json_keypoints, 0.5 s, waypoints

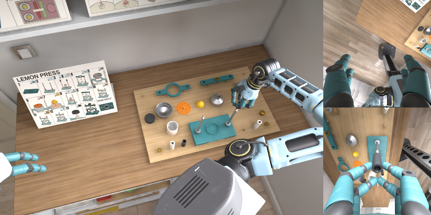R 231 -489 1153, 9 15 -98, -87 49 0, 17, tips 19 -16 130, 19 17 131, -19 7 127, -19 -6 127. L 412 260 1467, 0 0 -100, 0 -100 0, 112, tips 19 66 131, 19 -66 131, -19 -66 131, -19 66 131. Base. Camera 98 81 2047, 33 -32 -89, -69 -72 0
{"right": {"points": [220.2, -506.7, 1271.1, 246.9, -498.0, 1153.0, 214.7, -479.8, 1152.9], "thumb": [18.6, -16.2, 130.2], "index": [18.6, 17.0, 130.6], "middle": [-18.6, 6.8, 126.8], "ring": [-18.6, -5.7, 126.9]}, "left": {"points": [412.0, 260.1, 1587.2, 412.0, 194.3, 1467.2, 411.9, 326.0, 1467.2], "thumb": [18.6, 66.1, 131.1], "index": [18.6, -66.1, 131.0], "middle": [-18.6, -66.1, 131.0], "ring": [-18.6, 66.1, 131.0]}, "base": [0.0, 0.0, 0.000]}

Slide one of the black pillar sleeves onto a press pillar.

{"right": {"points": [191.0, -564.2, 1125.3, 236.8, -501.9, 1032.8, 217.0, -491.2, 1033.0], "thumb": [18.6, -7.2, 127.0], "index": [18.6, 1.0, 124.5], "middle": [-18.6, 2.2, 124.8], "ring": [-18.6, -1.6, 124.8]}, "left": {"points": [411.9, 260.1, 1587.2, 411.9, 194.2, 1467.3, 411.8, 325.9, 1467.2]}, "base": [0.0, 0.1, 0.000]}
